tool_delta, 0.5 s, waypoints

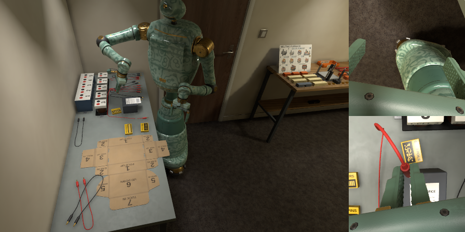R -363 822 1259, -34 94 -4, -40 -10 91, 11. L 84 915 1099, -11 98 -16, -85 -1 53, 110. Base. Camera 1036, 4 64 77, 100 -6 0

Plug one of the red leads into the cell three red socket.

R583541553498548519489 L500500500 B500500500
